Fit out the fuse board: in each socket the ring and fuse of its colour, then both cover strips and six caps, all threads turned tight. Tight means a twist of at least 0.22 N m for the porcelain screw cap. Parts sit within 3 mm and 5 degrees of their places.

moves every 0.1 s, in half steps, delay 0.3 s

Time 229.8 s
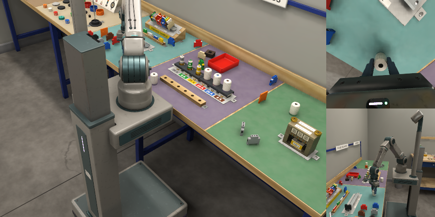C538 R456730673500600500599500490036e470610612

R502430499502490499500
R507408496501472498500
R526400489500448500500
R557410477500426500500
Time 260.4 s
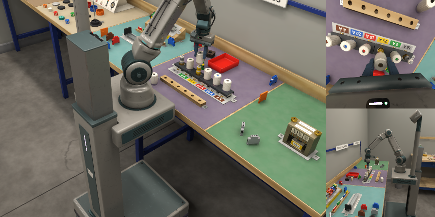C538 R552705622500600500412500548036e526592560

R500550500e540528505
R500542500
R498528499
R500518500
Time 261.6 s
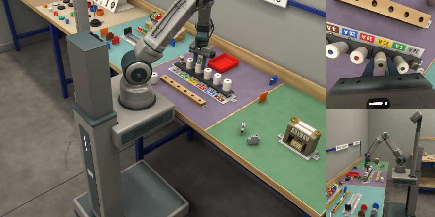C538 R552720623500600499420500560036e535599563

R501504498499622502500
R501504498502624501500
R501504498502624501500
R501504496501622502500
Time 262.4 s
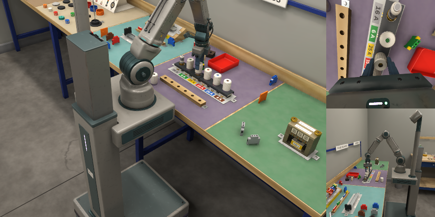C538 R551720623500600500567500574036e522594575

R499504496502624501500
R499504496500622500500
R499504496502622501500
R499504496502622501500
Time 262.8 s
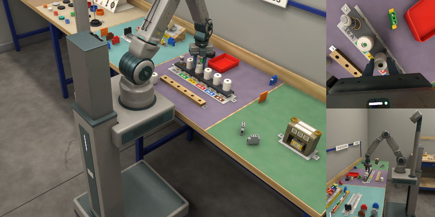C538 R552720623500600500598500482036e516594580

R499504496501622502500
R499504496501624502500
R499504498502624501500
R499504498502622501500
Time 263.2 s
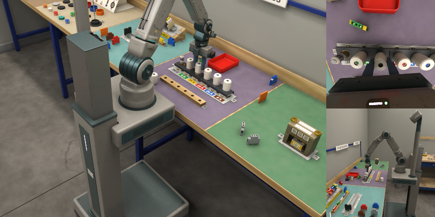C538 R552720623501600500558499418036e510594586

R499504498502622501500
R501504498502622501500
R501504498502622501500
R501504498502622501500
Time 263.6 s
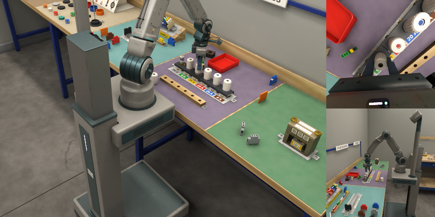C538 R551720623500600499472499404036e504595591

R501504498502624499500
R501504498502624499500
R501504496502622499500e464520538
R503504497501622498500
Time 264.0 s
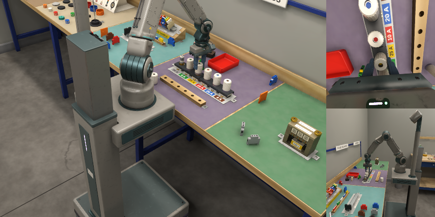C538 R551720623500600499408499462036e497598598

R503504497501622498500
R503504497501614498500
R503504497501574498500
hold
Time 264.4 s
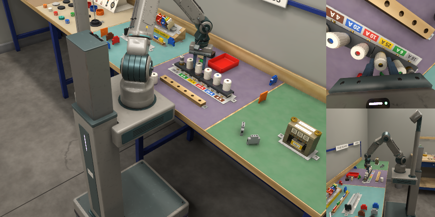C538 R551720623499600500412499548036e490602605

hold
hold
R500500500500500500500
hold
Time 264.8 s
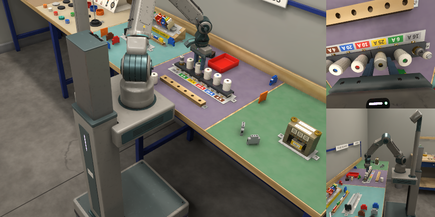C538 R551720623499600500441500581036e487604608

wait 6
R501502498501452498511
R503504497499402498500
R502502499498382499500
R499500502500380500500
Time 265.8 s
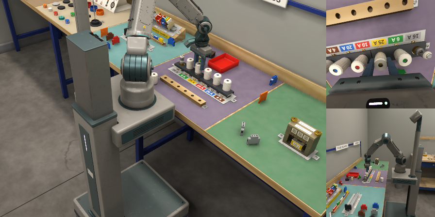C538 R551720623500600500431500572044e488603607

R499498502500380500500
R500498500500380500500
R500500500500380500500
R500500500500380500500
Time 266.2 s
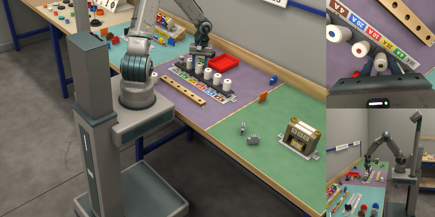C538 R551721623500600500400500492047e495599600

R500500500500380500500
R500500500500378500500
R500500500498380499500
R500498500498380499500
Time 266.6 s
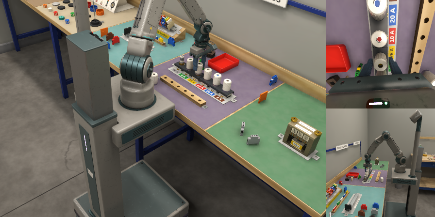C538 R551721623501600500454500411047e502596593

R500500500498380499500
R500500500499380502500
R500500500499380502500
R500500500500380500500
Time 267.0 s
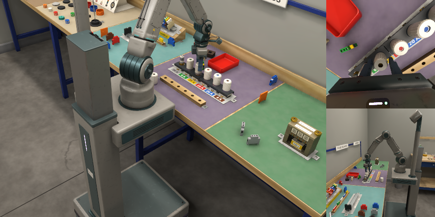C538 R551721623501600500541499409047e509594587

R498500499501380498500
R500500500500380500500
R500498500500380500500
R500500500500380500500e522502479
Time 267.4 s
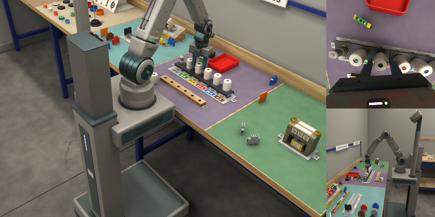C538 R551721623500600500597500475047e515594581

R498500499501380498500
R500500500501380498500
R500500500500380500500
R500500500498380499500
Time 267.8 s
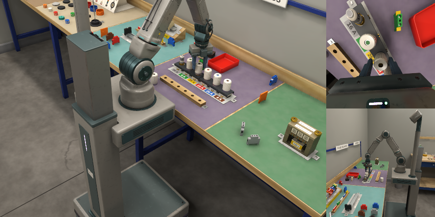C538 R551721623500600500580500560047e520594577

R500500500499380498500
R500500500501380498500
R500500500500380500500
R500500500500380500500
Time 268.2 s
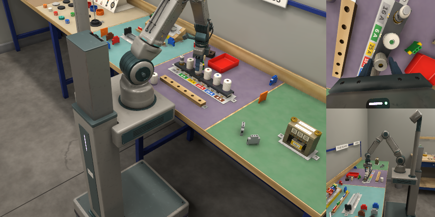C538 R551721623501600499515500599047e527596571

R500498500500380500500
R501500498500388500500
R500500500500430500500
R500500500500474500500
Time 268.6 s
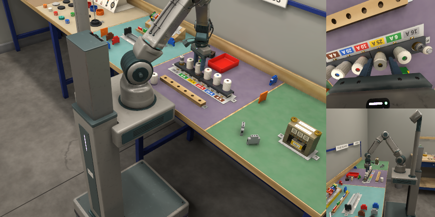C538 R551720623500600500424501565047e534599565

hold
hold
R500502500500552500484
R500502500500600500500
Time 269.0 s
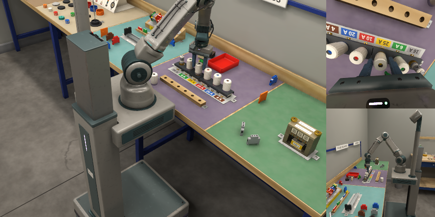C538 R551721623500600500412500548047e537600562

R499500502500620500500
R500500500501620502500
R500500500501620502492
R500500500500622500500
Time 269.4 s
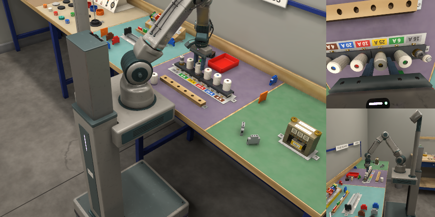C538 R552721623500600500464501593036e532598566

R500500500500622500500
R500500500500620500500
R500500500500620500500
R500500500502620501500
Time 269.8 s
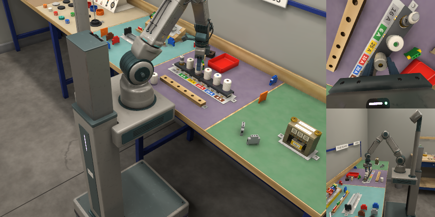C538 R551721623500600500540500592036e525595572

R500500500502620501500
R500502500502620501500
R500502500500620500500
R498502499500620500500
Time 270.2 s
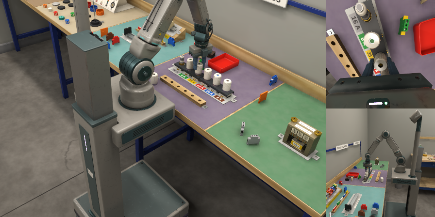C538 R552721623500600500597500526036e519594578

R498502499502620501500
R498502499502620501500
R498502499502620501500
R499502498501620502500
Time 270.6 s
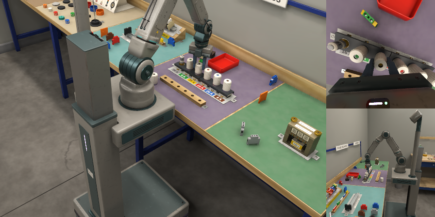C538 R552721623501600500581499441036e513594583

R499502498502622501500
R498502499502622501500e468508532
R498502499502620501500
R498502499502620501500
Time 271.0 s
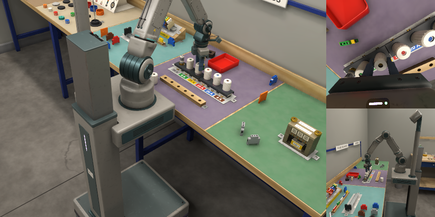C538 R552721623501600499504499400036e507595589

R500502500502620501500
R501502498502620501500
R501502498502620499500
R501502498501620498500
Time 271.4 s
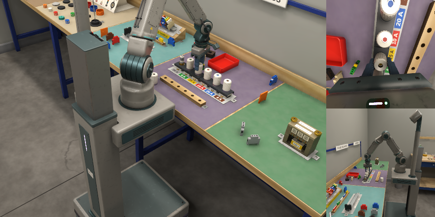C538 R551721623500600499425499434036e500597596

R501502498501620498500
R501502498501620498500
R501502498501620498500
R501502498501612498500
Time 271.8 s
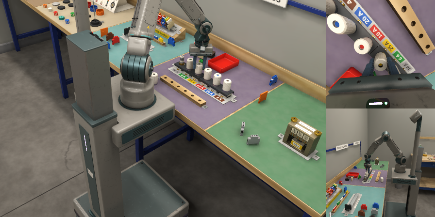C538 R551721623499600500402500518036e494600602

R501502498501572498500
hold
R501502498498504499500
hold
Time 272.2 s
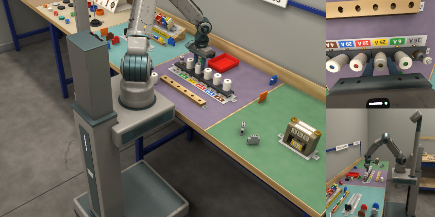C538 R551721623500600500440500580036e488604608

hold
R501502498498450499511
R501502498498400499500
R501500498498380499500
R500498500500378500500
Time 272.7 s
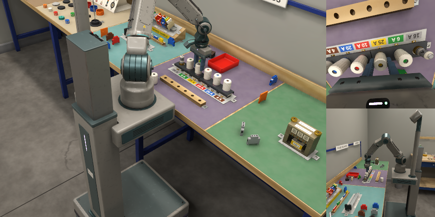C538 R551721623500600500431500573046e489604607

R500500500500380500500
R502500501500380500500
R500500500498380499500
R500498500500380500500
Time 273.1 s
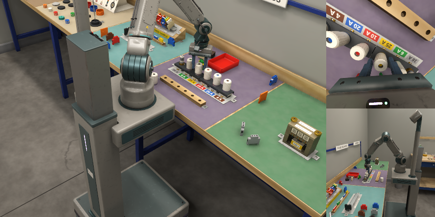C538 R551721623500600500400500492047e496599600

R498500499499380502500
R500500500500380500500
R499500502500380500500
R500498500498380499500
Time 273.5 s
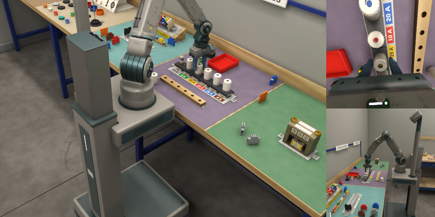C538 R551721623500600500435500424047e503596593

R502498501500380500500
R500500500500380500500
R500500500500380500500
R498500499500380500500e522498479
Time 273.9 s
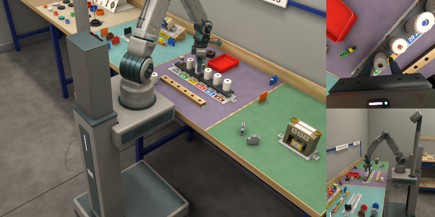C538 R551721623500600500519500402047e509594587

R500500500500380500500
R500500500498380499500
R500500500498380499500
R500500500500380500500
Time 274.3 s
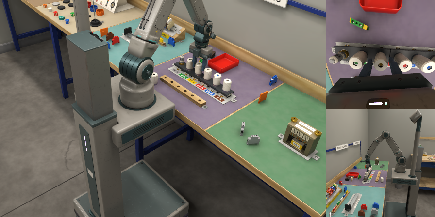C538 R551721623500600500593500464047e515594582

R500500500500380500500
R500500500500380500500
R500500500500380500500
R500500500502380499500
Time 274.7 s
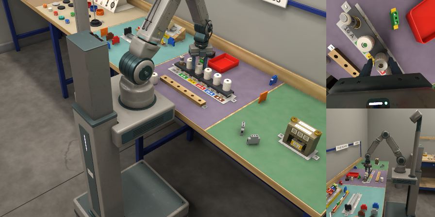C538 R551721623500600499592500540047e521595577

R500498500502380499500
R498498499500380500500
R500500500498380499500
R500500500501380498500
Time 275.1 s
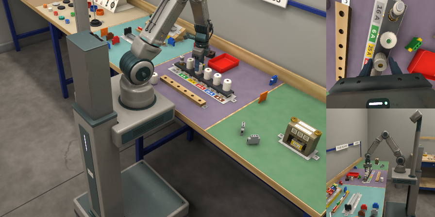C538 R551721623500600500515500599047e528596571

R500500500500380500500
R500500500500388500500
R502500501500430500500e516510486
R500500500500474500500
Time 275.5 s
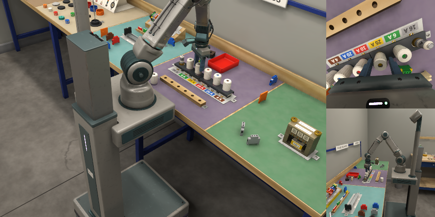C538 R551721623500600499432501573047e535599565

hold
hold
R501500498500550500484
R498500499500598500500
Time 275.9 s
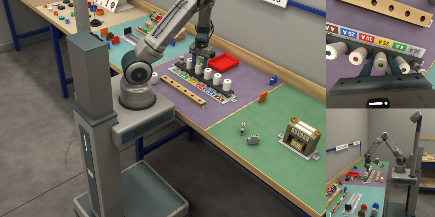C538 R551721623500600499412500548047e537601563

R498500499500618500500
R498500499502618501500
R498500499500618500492
R498500499499618502500
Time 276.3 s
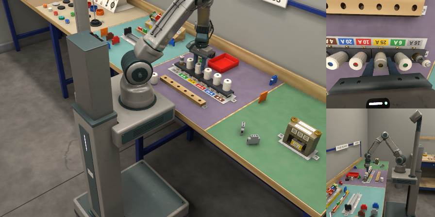C538 R552721623500600500452501588036e533598567

R500500500501618502500
R500500500502618501500
R500500500500618500500
R500502500500618500500
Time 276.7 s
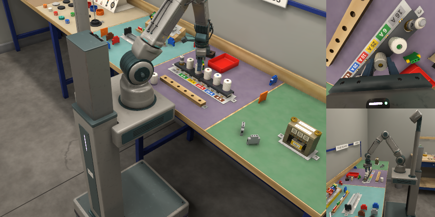C538 R552722623500600500537500593036e526596573

R500502500502618501500
R500502500502618501500
R498502499500616500500
R498502499500616500500
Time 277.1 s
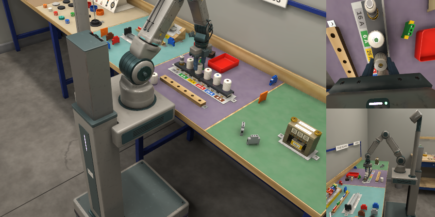C538 R552722623500600500595500531036e520595578

R498502499500618500500
R498502499502618501500
R500502500502618501500
R500502500502618501500
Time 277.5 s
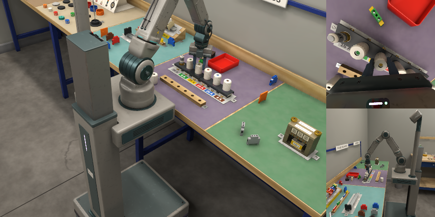C538 R552722623500600500585499447036e514594584

R498502499502618501500
R498502499502618501500
R498502499502618501500
R501502498502616501500
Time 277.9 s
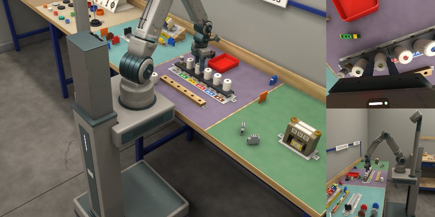C538 R551722623501600499513499401036e508595589

R501502498502616501500
R501502498502618501500
R501502498502618499500
R501502498502614499500
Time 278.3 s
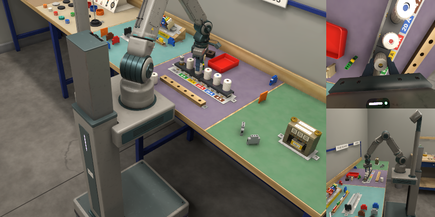C538 R551722623500600499433499426036e502597595

R501502498501594498500
R501502498501572498500e474514524
R501502498501552498500
R501502498501536498500
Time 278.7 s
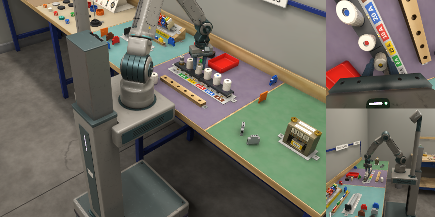C538 R551722623499600500400499490036e496599601

R501502498501520498500
R501502498500510500500
hold
hold
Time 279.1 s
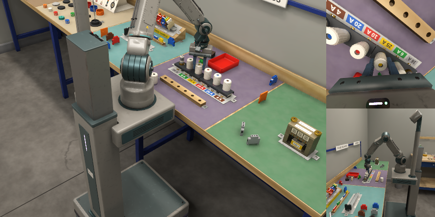C538 R551722623500600500403500523036e493601603

R501502498500504500511
hold
hold
hold
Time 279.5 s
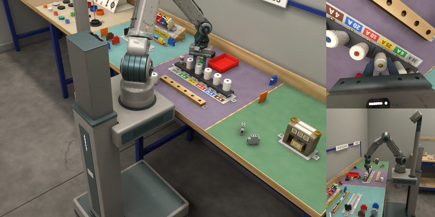C538 R551722623500600500403500525046e493601603

R500496500500498500500
R500476500500488500500
R498454499500474500500
R484452498501442498500
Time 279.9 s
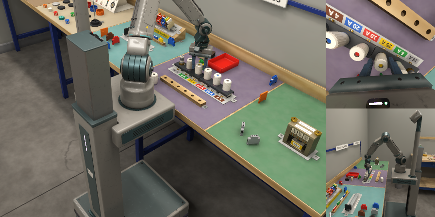C538 R551721623500600500403500524047e493601603

R466462496498412499500
R445476495498398499500
R431486493500394500500
R426494491500394500500
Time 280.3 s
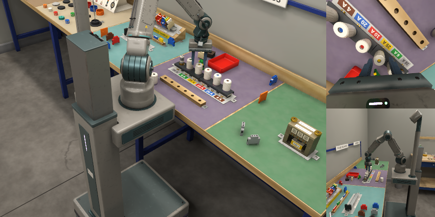C538 R548713622500600500401500485047e491594595

R426498491498396499500
R426500491498396499500
R424500491499396502500
R426500491499396502500
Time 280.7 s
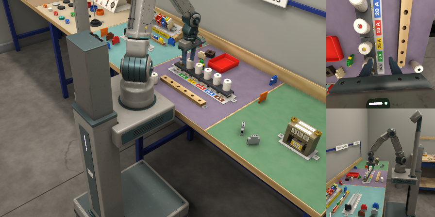C538 R533711621501600500441500419047e488587583

R426500491500394500500
R429502492498394499500
R438504493498396499500
R450508494498396501500
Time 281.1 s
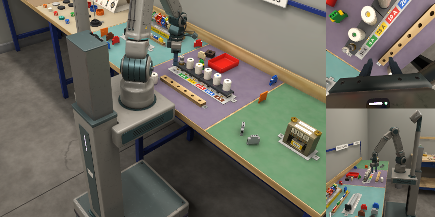C538 R515711618501600500525500403047e486583574

R460512495499396502500
R472516496500396500500
R482520497500402500500
R492522500500436500500
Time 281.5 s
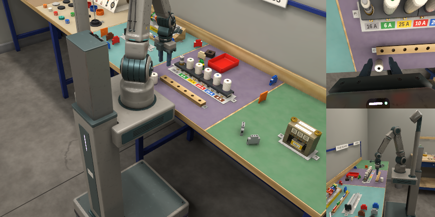C538 R505713617500600500581500441047e485582572

R498522499500474500500
R500514500
hold
hold
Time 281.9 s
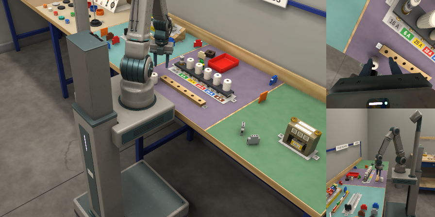C538 R503718617501600500599499486047e487583575

R501500498
B499500500
R500500500 B491500500
B477500500
R497498497500500500500 B468500500
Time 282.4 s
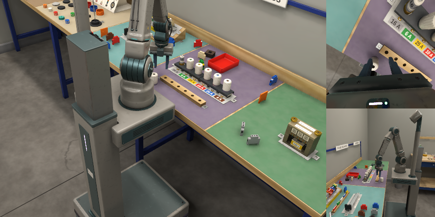C538 R503718617500600500599500485047e488584575

B471500500
B484500500
hold
R503502503
